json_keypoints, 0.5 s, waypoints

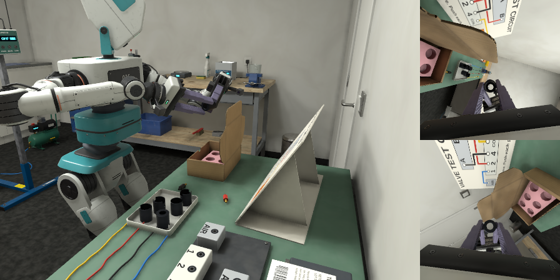R 539 -94 259, 56 77 -31, -63 14 -77, 43. L 547 -57 258, 18 -97 -19, 45 -9 89, 34. Base. Camera 913 -985 479, -35 87 -33, 93 37 0
{"right": {"points": [471.6, -185.7, 296.3, 558.4, -98.0, 282.7, 518.8, -89.0, 234.5]}, "left": {"points": [526.4, 59.5, 280.4, 559.4, -59.0, 282.1, 535.4, -54.1, 234.2]}, "base": [0.0, 0.0, 0.000]}

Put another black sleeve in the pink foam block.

{"right": {"points": [470.3, -239.0, 291.5, 552.8, -150.2, 265.1, 513.8, -151.0, 215.7]}, "left": {"points": [533.7, 54.1, 295.9, 564.3, -62.4, 277.0, 547.1, -52.4, 238.2]}}
